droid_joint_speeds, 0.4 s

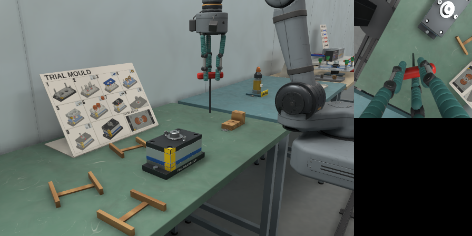R joints -51 54 7 79 -39 116 -29, 457 105 257, -1 0 -100, 21 98 -1, 30. Torso joints 695. Base. Camera -65 922 411, 60 -74 -30, -77 -63 -1

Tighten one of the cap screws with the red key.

[-0.23, -0.43, 0.08, -0.16, -0.06, 0.13, -0.07, 0.84, 0.000, 0.000, 0.000, 0.000]
